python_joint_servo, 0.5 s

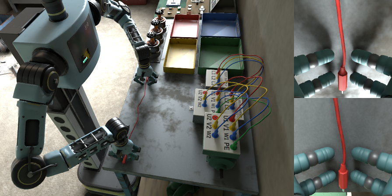R joints -5 57 -40 126 37 -80 52, 274 -233 -8, 0 0 -100, 100 0 0, 20, tips 19 -18 109, 19 18 109, -19 18 109, -19 -18 109. L joints 2 59 -49 127 37 -79 58, 270 223 -8, 0 0 -100, -100 -1 0, 19, tips 19 17 109, 19 -18 109, -19 -18 109, -19 18 109. Torso joints 783. Base. Camera 539 -645 894, -20 63 -75, 97 20 -9
right.servo_j([-0.083, 0.995, -0.697, 2.202, 0.639, -1.405, 0.903])
right.gripper.move(0.020)
right.move_thumb(0.019, -0.018, 0.109)
right.move_index(0.019, 0.018, 0.109)
right.move_middle(-0.019, 0.018, 0.109)
right.move_ring(-0.019, -0.018, 0.109)
left.servo_j([0.043, 1.034, -0.857, 2.213, 0.651, -1.378, 1.006])
left.gripper.move(0.019)
left.move_thumb(0.019, 0.017, 0.109)
left.move_index(0.019, -0.018, 0.109)
left.move_middle(-0.019, -0.018, 0.109)
left.move_ring(-0.019, 0.018, 0.109)
torso.move(0.783)
base.move(0.000, 0.000, 0.000)

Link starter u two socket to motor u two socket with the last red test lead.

right.servo_j([-0.083, 0.993, -0.699, 2.200, 0.637, -1.404, 0.903])
right.gripper.move(0.002)
right.move_thumb(0.019, -0.008, 0.109)
right.move_index(0.019, 0.009, 0.109)
right.move_middle(-0.019, 0.015, 0.109)
right.move_ring(-0.019, -0.014, 0.109)
left.servo_j([0.043, 1.033, -0.858, 2.210, 0.649, -1.376, 1.007])
left.gripper.move(0.001)
left.move_thumb(0.019, 0.007, 0.109)
left.move_index(0.019, -0.010, 0.109)
left.move_middle(-0.019, -0.014, 0.110)
left.move_ring(-0.019, 0.014, 0.110)
